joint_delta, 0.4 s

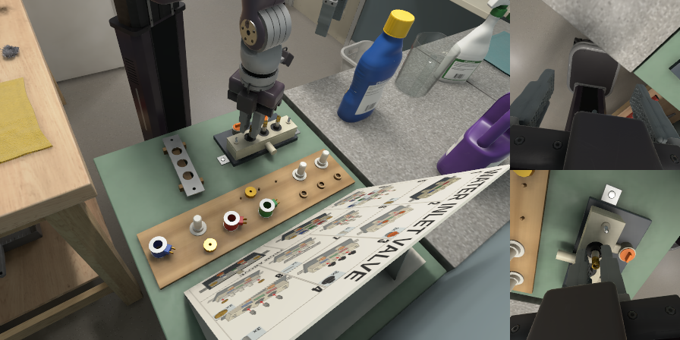R joints 18 32 38 96 1 15 70, 390 -293 80, -1 1 -100, -100 -3 1, 16. L joints -22 30 14 107 0 29 22, 411 49 186, 0 0 -100, 0 -100 0, 94. Torso joints 837. Base. Camera 580 -714 536, -22 57 -79, 87 49 11

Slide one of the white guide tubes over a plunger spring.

R492475477503492540484506 B500500500
